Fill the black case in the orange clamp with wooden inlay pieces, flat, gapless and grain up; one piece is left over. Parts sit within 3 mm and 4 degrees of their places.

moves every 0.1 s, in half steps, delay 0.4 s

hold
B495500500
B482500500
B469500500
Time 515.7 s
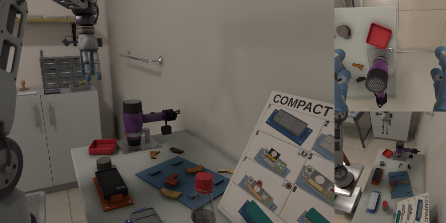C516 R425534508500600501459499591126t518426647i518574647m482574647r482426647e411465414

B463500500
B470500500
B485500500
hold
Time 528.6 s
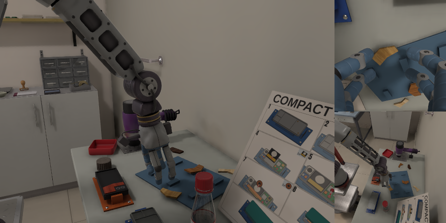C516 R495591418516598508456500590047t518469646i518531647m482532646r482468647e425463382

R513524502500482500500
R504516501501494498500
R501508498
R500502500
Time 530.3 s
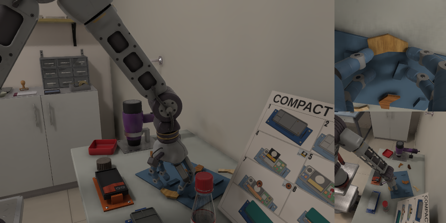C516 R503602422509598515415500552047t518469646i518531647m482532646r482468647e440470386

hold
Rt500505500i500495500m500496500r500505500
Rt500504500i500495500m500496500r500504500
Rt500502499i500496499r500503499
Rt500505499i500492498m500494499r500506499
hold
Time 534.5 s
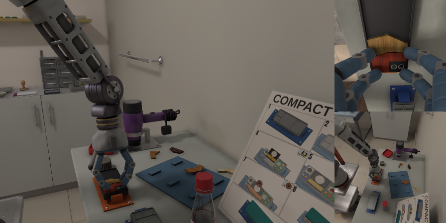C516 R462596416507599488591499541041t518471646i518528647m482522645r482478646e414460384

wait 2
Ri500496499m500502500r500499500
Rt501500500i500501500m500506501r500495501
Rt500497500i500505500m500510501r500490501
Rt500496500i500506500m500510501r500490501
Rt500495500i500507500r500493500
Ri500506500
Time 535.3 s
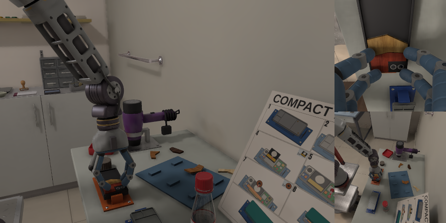C516 R462596416507599489591498541041t518470646i518527647m482522645r482478646e414460384

Rt500497500i500503500
Ri500500501
R500496500i500499500
R500490500i500499500
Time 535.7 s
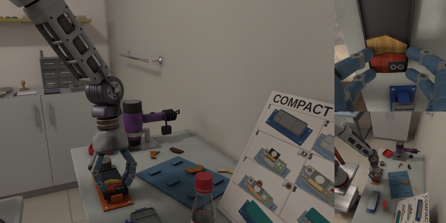C516 R462596416507599489591499541049t518467646i518532646m482533647r482468647e414460385

R502482504t500503500i500497500m500498500r500502500
R506478512i500495499m500495499r500505499
R516480536500494500500t500501500i500499500m500499500r500501500
R530486568500480500500t500501500i500499500m500499500r500501500
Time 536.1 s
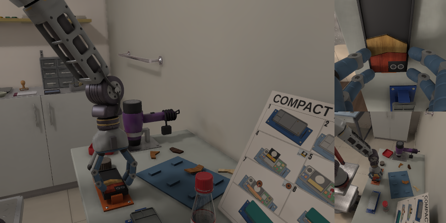C516 R462596416507599488591499541053t518465646i518534647m482534647r482467647e414460384

R543492592497464500500t500501500i500501500m500501500r500499500
R549496604497452500500
R550500609498444499500
R549500611500440497500
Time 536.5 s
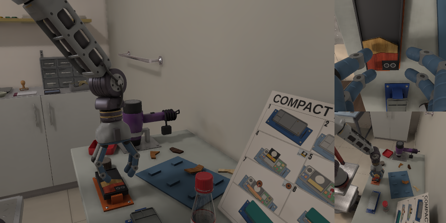C516 R465591421507599489590498544048t518467646i518531646m482531646r482469646e413460384

R549502611500440497500
R550502612500440497500
R549502611501440498500
R546504608501442498500
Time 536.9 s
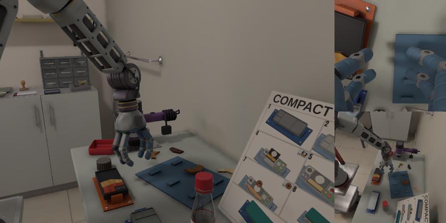C516 R475591444512599490567500574048t518468646i518532646m482532646r482469646e421465396

R539514597501452498500
R530528575501470498500
R519532546501484498500
R508528520
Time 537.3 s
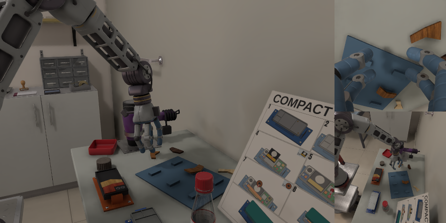C516 R486591469516599496528500596048t518468646i518532646m482532646r482468646e427473410

R502518504
R500510500
hold
hold
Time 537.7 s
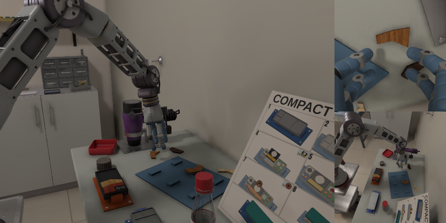C516 R491596483518598499507500600048t518468646i518532646m482532646r482468646e433482420

hold
R499506502
R499514504
R499522504
R499524504499502502500
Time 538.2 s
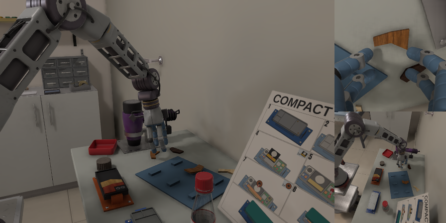C516 R491598484518598499507499600048t518468646i518532646m482532646r482468646e434483421

R499518502
R500512500500500500500
R500504500
hold
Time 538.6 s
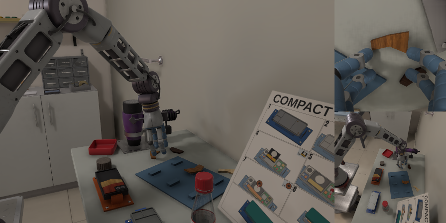C516 R491601484518598499508500600048t518468646i518532646m482532646r482468646e435485423

Rt500501500i500499500m500499500r500501500
Rt500505500i500496500m500496500r500505500
hold
Rt500504500i500496500m500496500r500504500
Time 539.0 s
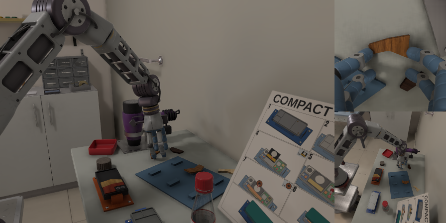C516 R491604484517598499508500600048t518468646i518532646m482532646r482468646e435486424

Rt500499500i500496500m500496500r500504500
Ri500496500m500496500
Rt500503500i500497500m500498500
Rt500507499i500494499m500495499r500506499
hold
